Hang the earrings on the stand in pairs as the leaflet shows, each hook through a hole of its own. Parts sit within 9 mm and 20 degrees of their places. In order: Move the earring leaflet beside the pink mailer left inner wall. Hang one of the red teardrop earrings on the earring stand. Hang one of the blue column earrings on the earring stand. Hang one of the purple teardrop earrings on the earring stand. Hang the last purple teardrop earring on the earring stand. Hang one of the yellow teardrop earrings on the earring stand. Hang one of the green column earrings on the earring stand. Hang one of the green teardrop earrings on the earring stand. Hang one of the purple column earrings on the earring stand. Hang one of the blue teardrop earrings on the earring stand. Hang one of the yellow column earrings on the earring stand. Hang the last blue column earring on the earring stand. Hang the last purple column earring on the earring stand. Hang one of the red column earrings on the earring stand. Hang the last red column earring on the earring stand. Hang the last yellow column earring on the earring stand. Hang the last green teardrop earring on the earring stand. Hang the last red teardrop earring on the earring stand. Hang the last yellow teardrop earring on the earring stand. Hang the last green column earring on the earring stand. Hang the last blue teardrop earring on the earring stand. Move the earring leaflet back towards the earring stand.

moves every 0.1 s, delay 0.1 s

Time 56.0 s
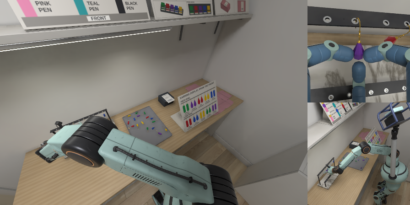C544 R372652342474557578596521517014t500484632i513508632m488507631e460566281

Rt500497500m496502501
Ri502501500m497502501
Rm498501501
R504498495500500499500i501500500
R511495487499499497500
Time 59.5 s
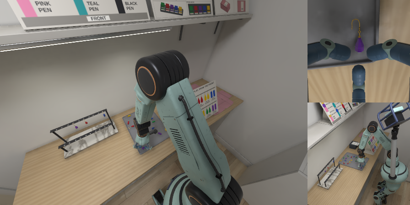C544 R480677324495600492493491401023t500480632i517510632m483510632e504532307

R496515498
R499511500
R500506500
R499502502502500501500
R498501505503500501500
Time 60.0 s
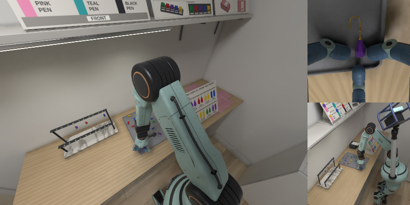C544 R479683323493599491493490401023t500480632i517510632m483510632e501537310

R498501506503500501500
R497501506503500502500
R496498507
R496496508
R497497506
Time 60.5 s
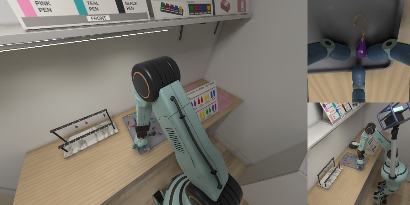C544 R477683327490599495493495400023t500480632i517510632m483510632e501537310

R499499503
hold
hold
hold
hold
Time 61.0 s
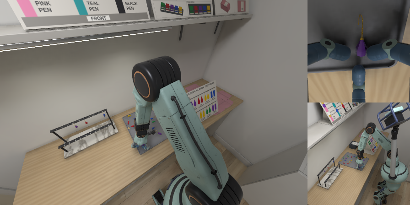C544 R476682328490599495493495400023t500480632i517510632m483510632e501537311

R501503499t500505500i496497500m504498500
R502505498
Rt500505500i496497500
R501501499t500500499i498499499
Rt500501499i498499498m502499499
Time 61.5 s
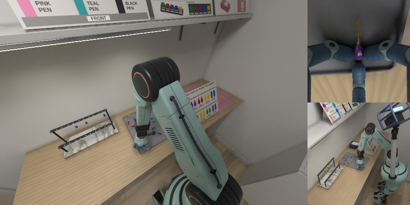C544 R477684327490599495493495400015t500485632i514508633m487508632e501538311

Ri497499498m502499499
Rt500502500i498499499
hold
Ri499498500
Rm501499500
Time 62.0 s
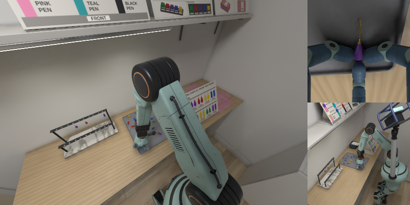C544 R477684327490599495493495400013t500485632i512508632m488507631e501538311

R499498500t500502499
R495490500502499501500
R489480499503498503500i498497499
R474474497503496505500
R459472496503494507500
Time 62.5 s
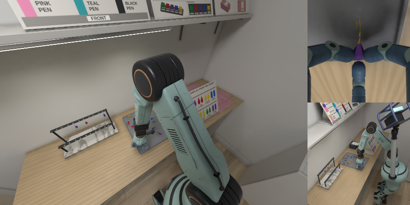C544 R473678327487599498495498400012t500485632i512508633m489506631e502534308

R449475497503492507500
R444479497503491506500
R441481497504488505500
R440482497505485504500
R440482498508480502500
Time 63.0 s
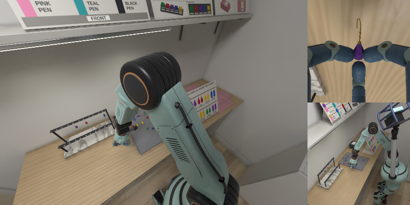C544 R440664325477597502517506402012t500485632i512508633m489506631e496531297

R440483499512475501500
R443483500516471499500
R448485501520469497500
R453486501523470496500
R456487501524470496500
